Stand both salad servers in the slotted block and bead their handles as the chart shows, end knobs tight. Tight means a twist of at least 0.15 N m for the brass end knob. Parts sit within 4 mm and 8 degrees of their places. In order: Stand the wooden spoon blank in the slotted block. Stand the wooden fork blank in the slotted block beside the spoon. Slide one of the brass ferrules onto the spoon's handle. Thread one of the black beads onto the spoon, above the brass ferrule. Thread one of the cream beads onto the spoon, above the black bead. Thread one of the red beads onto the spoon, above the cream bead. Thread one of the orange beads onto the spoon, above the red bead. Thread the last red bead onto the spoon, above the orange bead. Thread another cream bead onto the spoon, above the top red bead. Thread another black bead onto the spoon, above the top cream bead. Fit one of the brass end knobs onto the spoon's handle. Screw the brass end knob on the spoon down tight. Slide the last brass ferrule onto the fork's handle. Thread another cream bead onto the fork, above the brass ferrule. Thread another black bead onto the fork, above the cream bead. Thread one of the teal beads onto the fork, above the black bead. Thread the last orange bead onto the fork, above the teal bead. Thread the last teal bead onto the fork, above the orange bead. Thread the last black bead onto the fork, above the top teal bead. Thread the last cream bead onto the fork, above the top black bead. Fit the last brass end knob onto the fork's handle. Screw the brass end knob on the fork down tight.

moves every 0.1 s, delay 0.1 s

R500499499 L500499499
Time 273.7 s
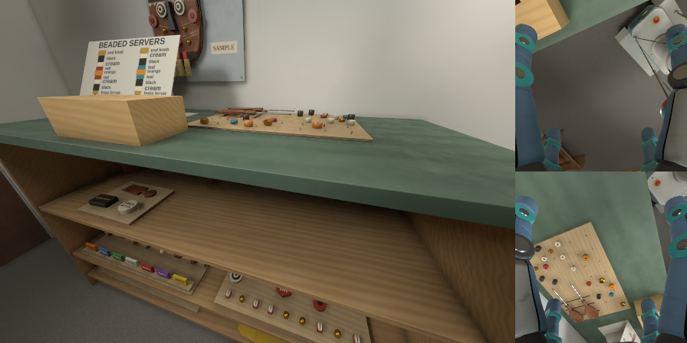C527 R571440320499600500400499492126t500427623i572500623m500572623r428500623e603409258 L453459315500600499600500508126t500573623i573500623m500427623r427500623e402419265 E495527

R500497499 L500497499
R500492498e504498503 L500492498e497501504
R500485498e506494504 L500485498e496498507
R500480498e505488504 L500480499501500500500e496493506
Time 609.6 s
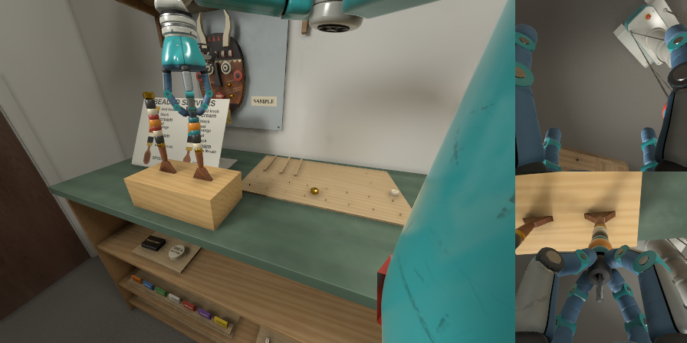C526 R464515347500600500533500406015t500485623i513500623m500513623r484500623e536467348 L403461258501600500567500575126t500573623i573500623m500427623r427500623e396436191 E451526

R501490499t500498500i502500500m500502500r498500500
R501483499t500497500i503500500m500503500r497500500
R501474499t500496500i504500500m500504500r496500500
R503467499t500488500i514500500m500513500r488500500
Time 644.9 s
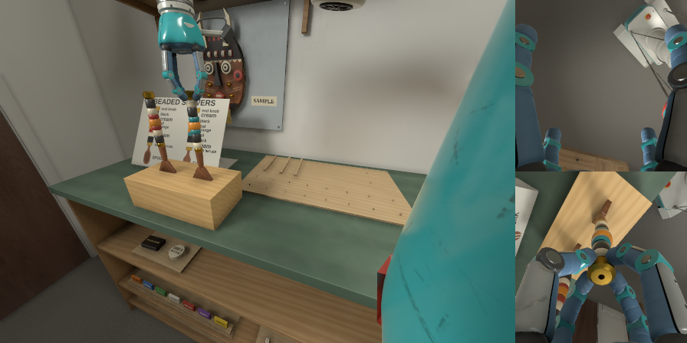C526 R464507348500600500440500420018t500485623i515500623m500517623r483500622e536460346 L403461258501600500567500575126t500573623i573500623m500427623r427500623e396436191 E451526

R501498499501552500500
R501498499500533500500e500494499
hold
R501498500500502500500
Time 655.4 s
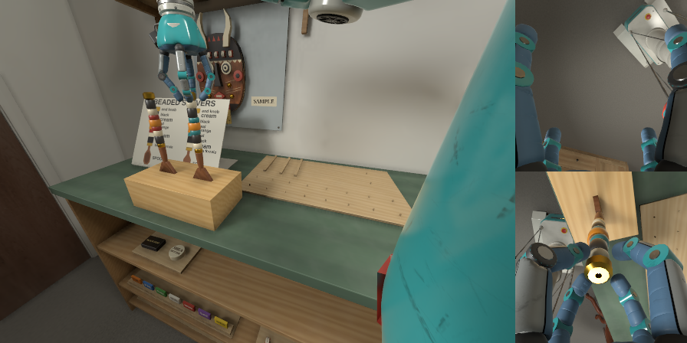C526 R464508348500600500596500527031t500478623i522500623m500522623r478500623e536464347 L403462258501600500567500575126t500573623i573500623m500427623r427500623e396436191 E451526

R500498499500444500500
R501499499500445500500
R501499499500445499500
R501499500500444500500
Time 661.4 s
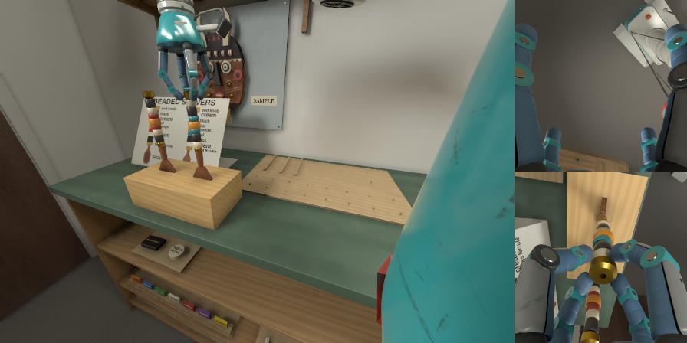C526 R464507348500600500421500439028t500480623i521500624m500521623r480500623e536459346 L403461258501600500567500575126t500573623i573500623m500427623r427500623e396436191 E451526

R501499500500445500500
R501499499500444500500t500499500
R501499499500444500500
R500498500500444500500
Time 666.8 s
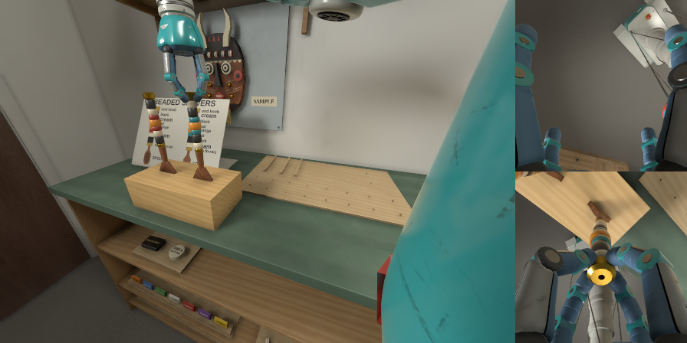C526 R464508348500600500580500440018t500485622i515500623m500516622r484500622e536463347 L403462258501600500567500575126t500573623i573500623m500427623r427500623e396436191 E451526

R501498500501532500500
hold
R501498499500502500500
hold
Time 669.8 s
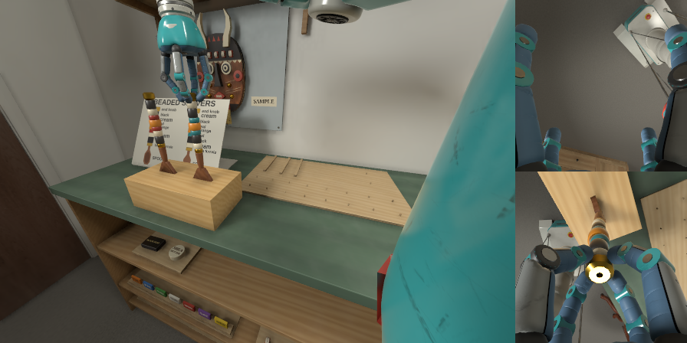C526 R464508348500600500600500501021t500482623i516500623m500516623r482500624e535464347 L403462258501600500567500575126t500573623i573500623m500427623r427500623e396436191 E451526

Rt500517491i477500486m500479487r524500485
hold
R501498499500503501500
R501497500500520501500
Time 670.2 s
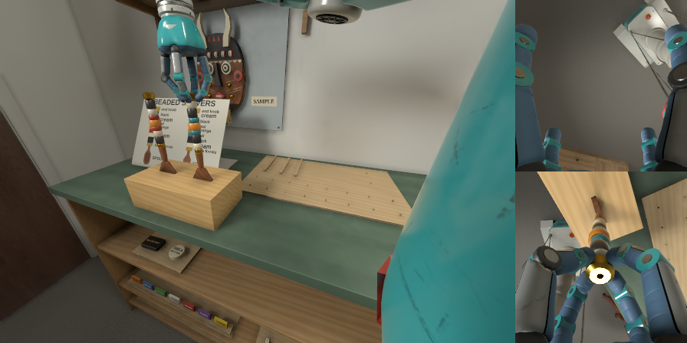C526 R464508348500600500600500498018t500483622i515500622m500515622r484500623e535464347 L403462258501600500567500575126t500573623i573500623m500427623r427500623e396436191 E451526

R501497500501535500500
R501497499501526500500
R501498499500510500500
hold
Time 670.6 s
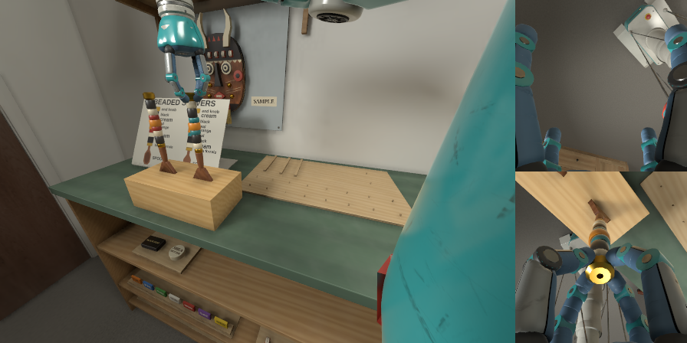C526 R464508348500600500594500466018t500484622i515500622m500515622r484500622e536463347 L403462258501600500567500575126t500573623i573500623m500427623r427500623e396436191 E451526

hold
R501497499500520500500
R501497499501537500500
R501498500501528500500
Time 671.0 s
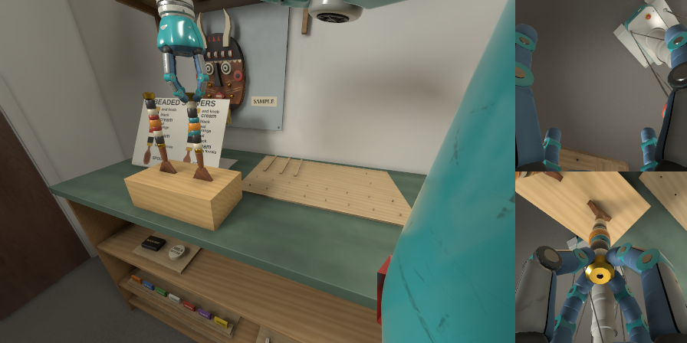C526 R464508348500600500585500448018t500484622i515500622m500515622r484500622e536463347 L403462258501600500567500575126t500573623i573500623m500427623r427500623e396436191 E451526

R501498500500511500500
Ri478499487r522499486
Ri478499487r522499486
R501497499500504500500i478499487r522499486
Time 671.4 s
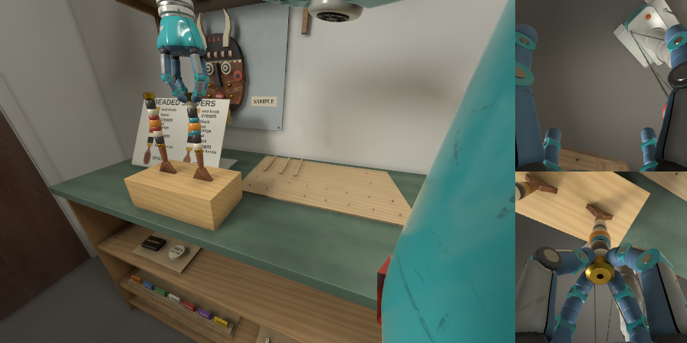C526 R464508348500600500576500435017t500484622i515500622m500515622r484500622e535463347 L403462258501600500567500575126t500573623i573500623m500427623r427500623e396436191 E451526

R501497499500520500500i478499487r522499486
R501498500501535500500i479499487r522499486
R501497500501527500500i479499487r522499486
R502497499500511500500i479499487m499480488r522499486
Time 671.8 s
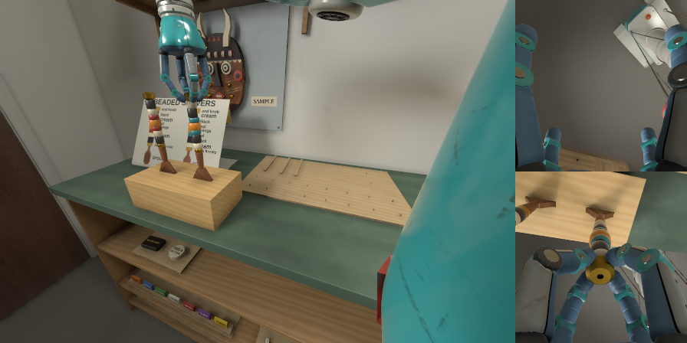C526 R464508348500600500551500414017t500484622i515500622m500515622r484500622e535463347 L403462258501600500567500575126t500573623i573500623m500427623r427500623e396436191 E451526

Ri479498487m499480488r522498486
R501498500i479498487m499480488r522498486
Ri479498487m499480488r522498486
R501497500500504500500i479498487m499480488r522498486
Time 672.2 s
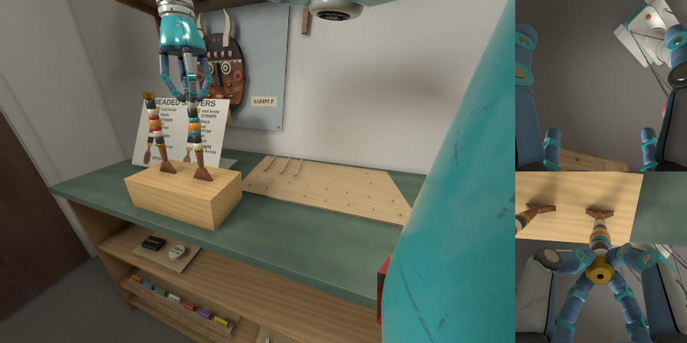C526 R464508348500600500548500412017t500484622i515500622m500515622r484500622e535463347 L403462258501600500567500575126t500573623i573500623m500427623r427500623e396436191 E451526

R501498500501521500500i479498487m499480488r522498486e501494499
R501498500501536501500i479498487m499480488r522498486
R501497499500527501500i479498487m499480488r522498486
R501497500500511500500i479498487m499480488r522498486
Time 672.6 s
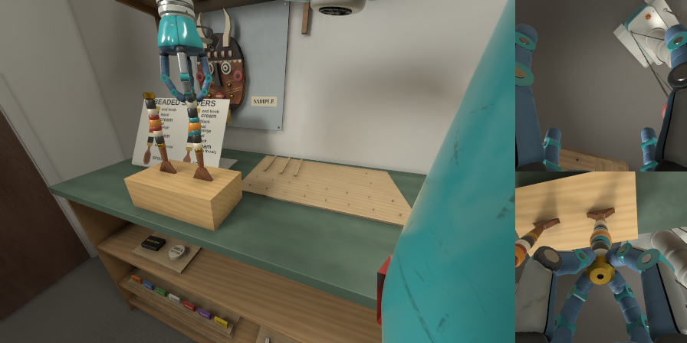C526 R464508348500600500518500402017t500484622i515500622m500515622r484500622e536461347 L403462258501600500567500575126t500573623i573500623m500427623r427500623e396436191 E451526

R501498500i479498487m499480488r522498486
Ri479498487m499480488r522498486
R501498500500504500500i479498487m499480488r522498486
R501498500500521500500i479498487m499480488r522498486
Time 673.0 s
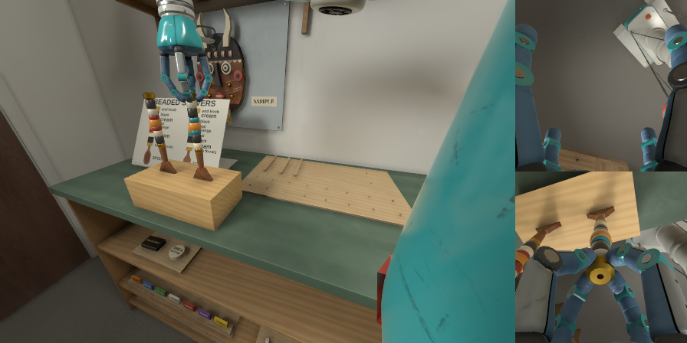C526 R464508348500600500513500401017t500484622i515500622m500515622r484500622e536461347 L403462258501600500567500575126t500573623i573500623m500427623r427500623e396436191 E451526

R501498500501536500500i479498487m499480488r522498486
R501498500501528500500i479498487m499480488r522498486
R502498500500512500500i479498487m499480488r522498486
Ri479498487m499480488r522498486
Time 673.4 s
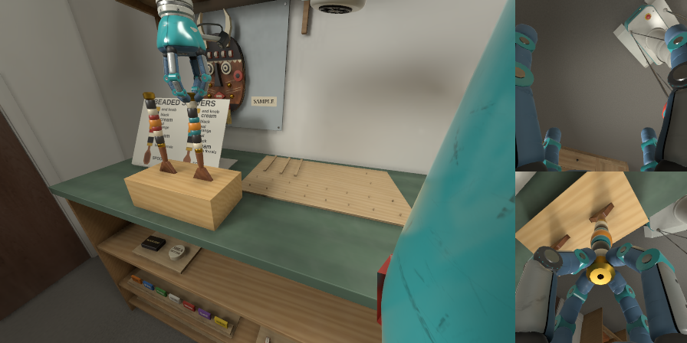C526 R464508348500600500479500402018t500484622i515500622m500515622r484500622e536460347 L403462258501600500567500575126t500573623i573500623m500427623r427500623e396436191 E451526

Ri479498487m499479488r522498486
R501498500500504500500i479498488m499479488r522498487
R501498500501521500500i479498488m499479488r522498487
R501498500501536500500i479498488m499479488r522498487
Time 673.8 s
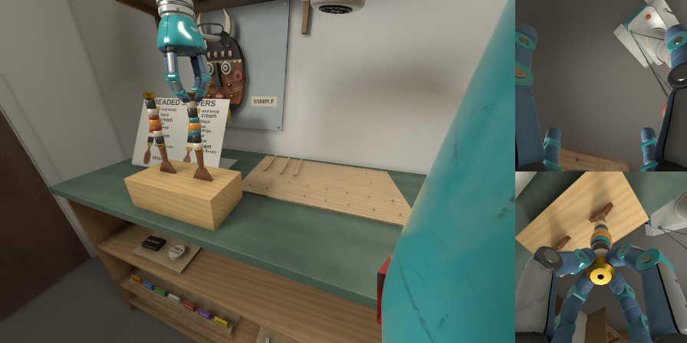C526 R464508348500600500473500404018t500484622i515500622m500516622r484500622e536460347 L403462258501600500567500575126t500573623i573500623m500427623r427500623e396436191 E451526

R501498500500528501500i479498488m499479488r522498487
R501498500500512501500i479498488m499479488r522498487
Ri478498487m499479487r522498486
Ri478498487m499479487r522498486
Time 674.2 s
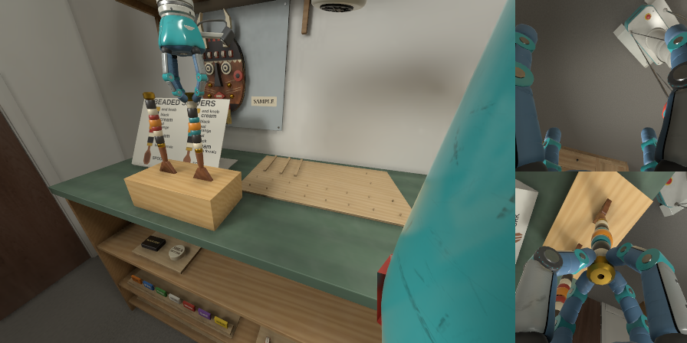C526 R464508348500600500446500416018t500484622i515500623m500516622r484500622e536460347 L403462258501600500567500575126t500573623i573500623m500427623r427500623e396436191 E451526

R501498500500505500500i478498487m499479487r522498486
R501498500500521500500i478498488m499479488r522498487
R501498500500536500500i478498488m498479488r522498487
R501498500500528500500i480498488m498477487r524498486
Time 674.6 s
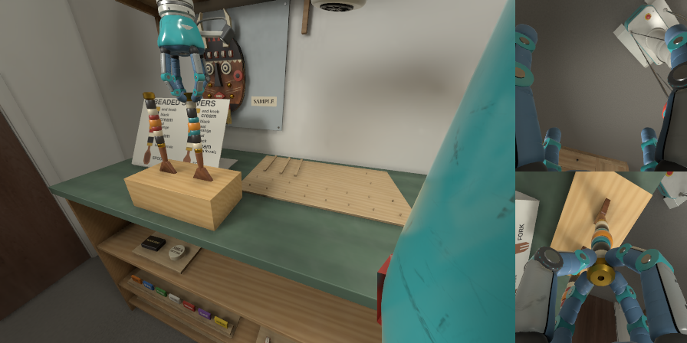C526 R464508348500600500431500428017t500487621i513500622m500518623r482500623e536460346 L403462258501600500567500575126t500573623i573500623m500427623r427500623e396436191 E451526

R501498500501512500500t500509494i483498489m498476486r525499485
R500498500i484499490m498476486r527499485
Ri485499491m497476486r527499485
Rt499511494i485499491m497477487
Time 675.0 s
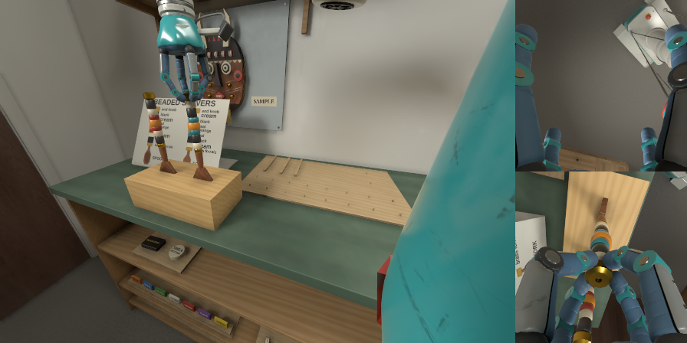C526 R464508348500600500419500441017t500487621i511500621m500517623r480500623e536459346 L403462258501600500567500575126t500573623i573500623m500427623r427500623e396436191 E451526

R502498499t499511494m497477486r527500484
R503499498t499511494m496477486
R503499498t499510494m496477486
Rt499510494i486500492m495477487
R502498499t499510494m495477487
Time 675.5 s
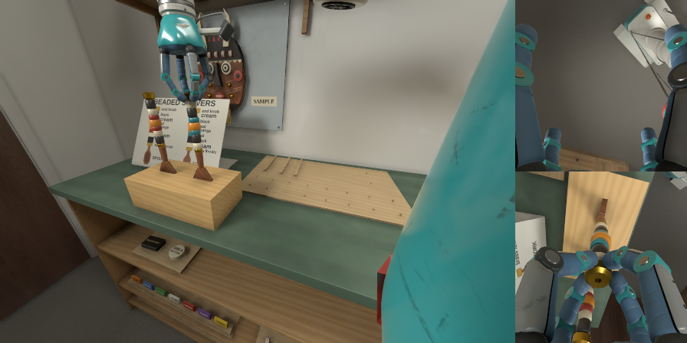C526 R464508347500600500419500441016t500487621i511500621m500517622r480500623e537459346 L403462258501600500567500575126t500573623i573500623m500427623r427500623e396436191 E451526

Rt499510494m495477486
Rt499508496i490501495m498482491r522501489
Rt500503499i496500498m498494497r508500497
R501496499t500499500i501500500m500501500r499500500
R501490499t500498500i502500500m500502500r498500500
R502482498t500497500i504500500m500503500r498500500
R506475494t500496500i504500500m500503500r497500500
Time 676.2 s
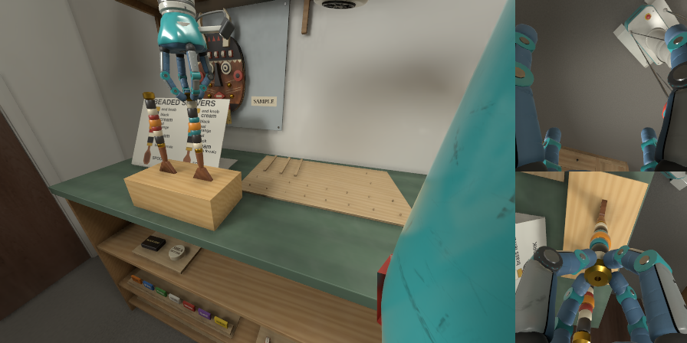C526 R465507347500600500419500441021t500485621i513500622m500519623r477500624e537459346 L403462258501600500567500575126t500573623i573500623m500427623r427500623e396436191 E451526

R513473488499499500500t500486501i516500501m500512500r490500499
R522480481499494500500t500482501i521500501m500516500r486500499
R529489475500488500500t500484501i519500501r489500499
R534495469500486500500t500491501
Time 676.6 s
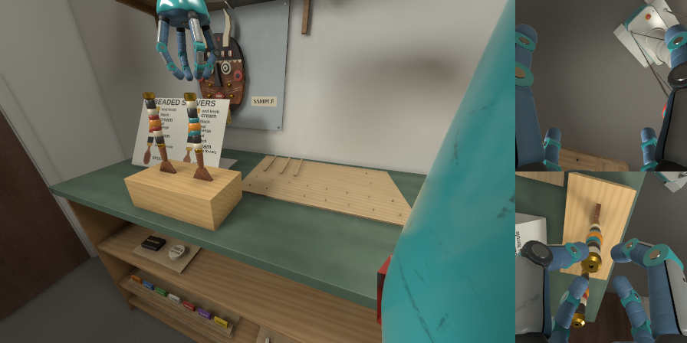C526 R470497343500600500421500439041t500473622i524500622m500528623r470500623e541454346 L403462258501600500567500575126t500573623i573500623m500427623r427500623e396436191 E451526

R536497467500487500500m500504500
R534497470500489500500
R529498474499491499500t500499500
R522498480499493499500
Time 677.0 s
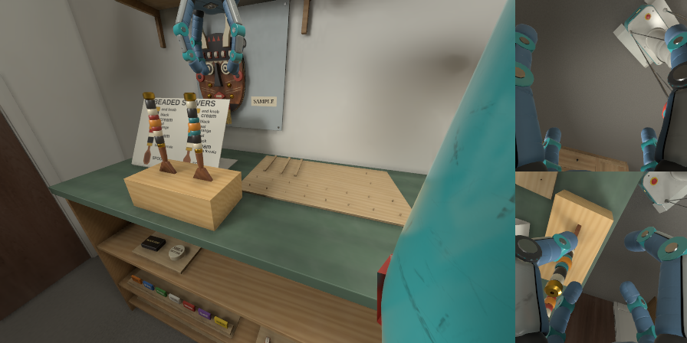C526 R484496330499600501434500425059t500464623i536500623m500536623r464500623e554453346 L403462258501600500567500575126t500573623i573500623m500427623r427500623e395436191 E451526

R516498486499494499500
R509498492
R503499497500499500500
R501499499
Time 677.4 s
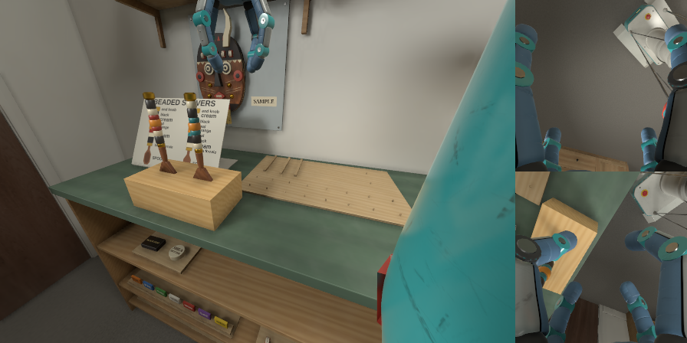C526 R491495323500600499441500419059t500463623i536500623m500536623r463500623e559452346 L403462258501600500567500575126t500573623i573500623m500427623r427500623e395436191 E451526

hold
hold
hold
hold
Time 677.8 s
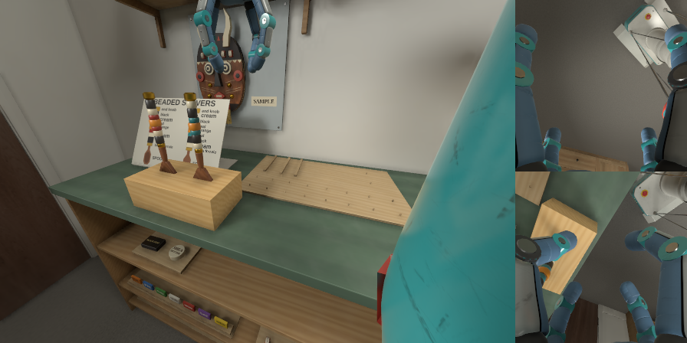C526 R491495323500600500441500419059t500463623i536500623m500536623r463500623e559452346 L403462258501600500567500575126t500573623i573500623m500427623r427500623e396436191 E451526

hold
hold
hold
hold
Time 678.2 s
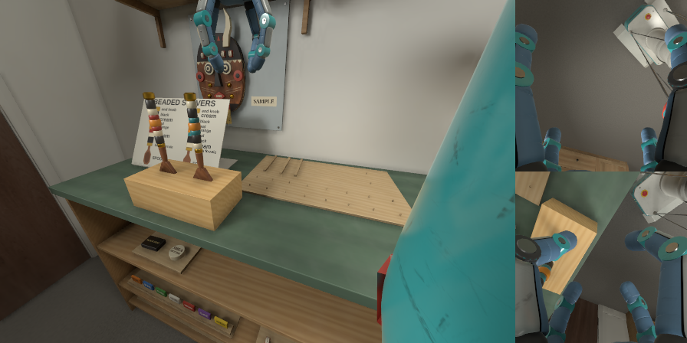C526 R491495323500600500441500419059t500463623i536500623m500536623r463500623e559452346 L403462258501600500567500575126t500573623i573500623m500427623r427500623e396436191 E451526

done
